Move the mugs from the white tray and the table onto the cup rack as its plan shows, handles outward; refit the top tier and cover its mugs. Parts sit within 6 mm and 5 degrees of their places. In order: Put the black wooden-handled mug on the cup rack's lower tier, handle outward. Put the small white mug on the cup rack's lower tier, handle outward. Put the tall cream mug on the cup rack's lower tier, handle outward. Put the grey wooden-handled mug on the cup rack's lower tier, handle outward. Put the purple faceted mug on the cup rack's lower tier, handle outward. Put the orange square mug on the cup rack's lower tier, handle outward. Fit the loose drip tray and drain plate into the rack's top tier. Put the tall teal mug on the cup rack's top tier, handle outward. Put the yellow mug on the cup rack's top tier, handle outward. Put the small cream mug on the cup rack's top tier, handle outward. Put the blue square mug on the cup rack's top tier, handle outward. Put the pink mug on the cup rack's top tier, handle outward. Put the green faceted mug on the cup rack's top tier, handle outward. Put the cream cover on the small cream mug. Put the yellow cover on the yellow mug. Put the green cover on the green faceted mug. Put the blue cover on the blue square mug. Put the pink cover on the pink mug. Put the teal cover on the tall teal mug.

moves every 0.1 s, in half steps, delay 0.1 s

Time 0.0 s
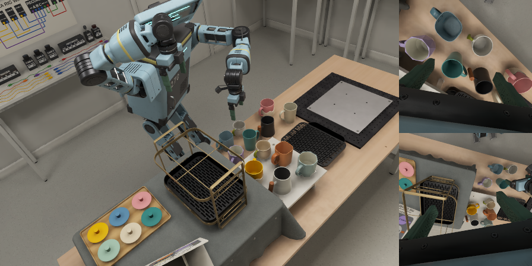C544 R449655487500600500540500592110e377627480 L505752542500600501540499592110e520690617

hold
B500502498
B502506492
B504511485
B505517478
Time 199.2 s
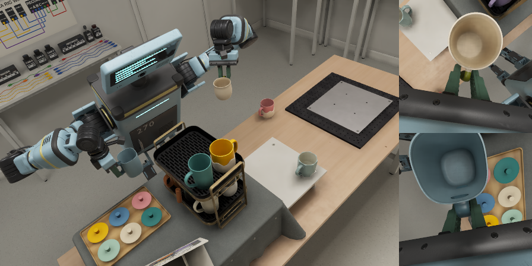C544 R383709424509599507561500421017e304675417 L493681506494597475403500522018e523669581

B518475517
B516478515
B514481513
B511484511
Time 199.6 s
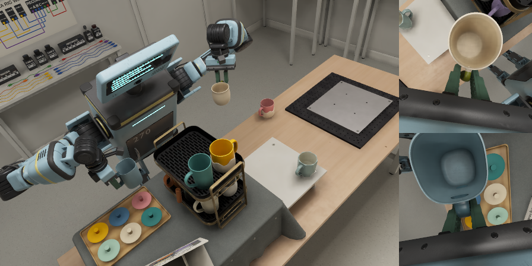C544 R385709411509599508565500424017e306675400 L491681499496597475402500517018e516669575

B509488508
B506492505
hold
hold
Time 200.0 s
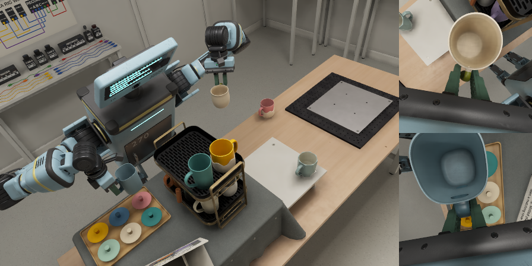C544 R386709405509599508566500425017e308675391 L490681496496597475401500515018e513669571

hold
hold
hold
hold
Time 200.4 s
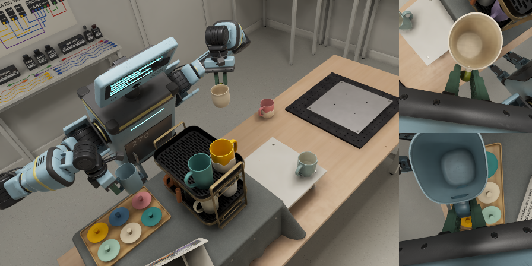C544 R386709406509599508566500425017e308675391 L490681496496597474401500515018e513669572

R506492500 L505500488500506500500
R513480498 L510502474500514500500
R525464493 L520506451500528500500
R536448489499500501500 L528508429500540500500
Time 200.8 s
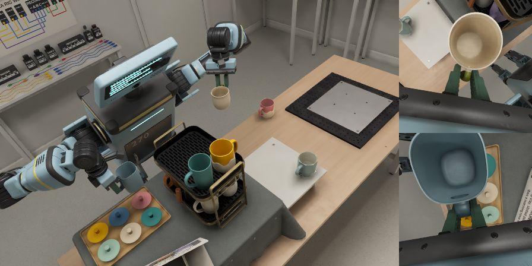C544 R388706406509599508566500425017e309673390 L491681492494597475403500523018e513668569

R547432486 L536508409500550500500
R553424485e560446502 L542510398500556500500e510490407
R549432487499500501500 L538510406500552500500e504492410
R541442490 L531508420500544500500e499494419
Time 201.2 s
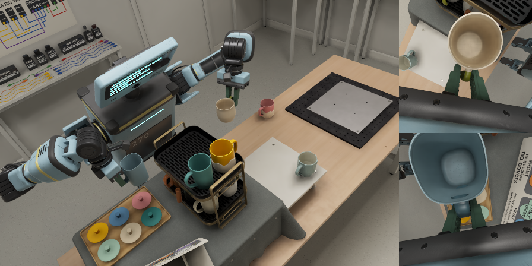C544 R398691403508599507566500425017e321664390 L499683472484597480418499558018e516667553

R527460494 L522506445500532500500
R515474498 L514502467499520499500
R507488498 L505500486499510499500
L501500496
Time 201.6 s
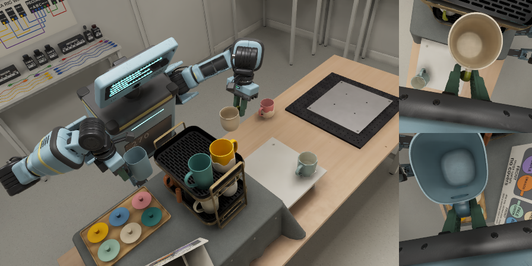C544 R403683401507599507566500425017e329658391 L504684461481597484433499574018e516666539

R500500500
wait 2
R505500507500498500500 L493498496
R512498513 L484498488
R526498525 L472500478
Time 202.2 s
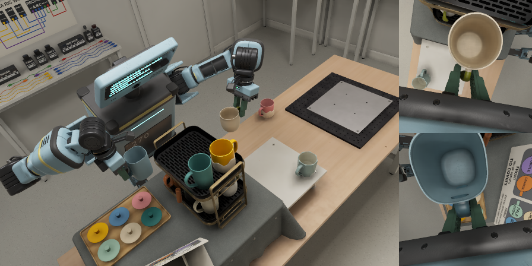C544 R404683402507599507567500426017e329657391 L503684461481597484433499574018e516666538

R536498535500498497500 L463500467
R545498540 L455500460499500501500
R548498542e545476510 L451500456
R549500544e545474513 L451500456
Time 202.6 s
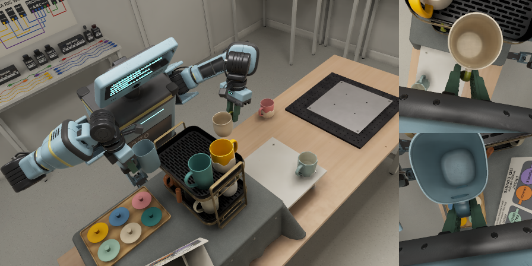C544 R411683409508599507568499426017e336654391 L496684454480597484433499574018e514665532

R548500545e548478513 L449500455
R547504544e548482513 L451502456
R542508537 L457506462
R531514528 L467512471
